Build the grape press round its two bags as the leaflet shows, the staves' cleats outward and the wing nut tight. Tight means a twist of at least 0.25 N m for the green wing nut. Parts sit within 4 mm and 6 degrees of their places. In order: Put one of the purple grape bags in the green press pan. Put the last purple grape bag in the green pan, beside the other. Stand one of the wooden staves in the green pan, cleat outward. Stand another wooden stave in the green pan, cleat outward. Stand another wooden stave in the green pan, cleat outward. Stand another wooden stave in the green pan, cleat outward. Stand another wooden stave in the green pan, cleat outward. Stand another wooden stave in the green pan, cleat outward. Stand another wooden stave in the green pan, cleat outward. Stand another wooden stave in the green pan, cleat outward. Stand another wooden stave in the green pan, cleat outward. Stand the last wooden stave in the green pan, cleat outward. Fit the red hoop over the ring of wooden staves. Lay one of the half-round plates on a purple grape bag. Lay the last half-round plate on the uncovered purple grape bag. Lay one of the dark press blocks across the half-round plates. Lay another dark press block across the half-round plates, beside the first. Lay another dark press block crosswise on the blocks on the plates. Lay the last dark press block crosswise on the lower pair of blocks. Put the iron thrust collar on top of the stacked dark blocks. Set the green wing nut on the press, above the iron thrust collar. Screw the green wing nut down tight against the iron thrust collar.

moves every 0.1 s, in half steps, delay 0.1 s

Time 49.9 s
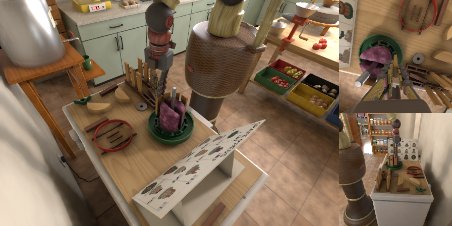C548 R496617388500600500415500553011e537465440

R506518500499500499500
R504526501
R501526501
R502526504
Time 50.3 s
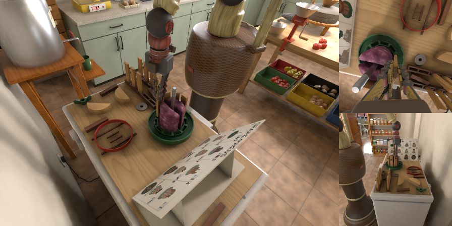C548 R496621388501600500415501552011e535467438

R502524504500500500515
R500512503
hold
hold
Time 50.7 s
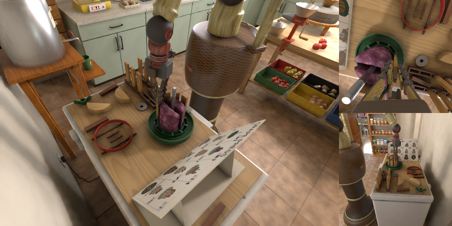C548 R496626388501600500415501553014e533470436

hold
hold
hold
hold
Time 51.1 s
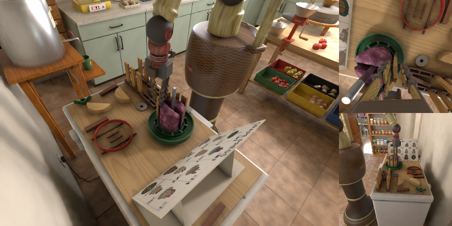C548 R496626388501600500415501553026e533470436

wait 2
R503496503
hold
R501496501
hold
R500496503
hold
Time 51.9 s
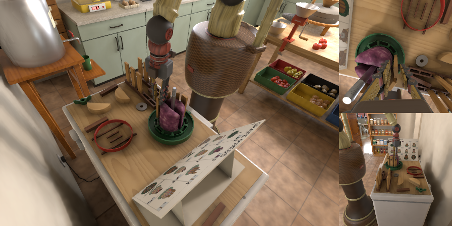C548 R496626388501600500415501553026e533470435

R502486504
R500468503
R497456506500504500500
R493460516500514500500
R483470539500538500508
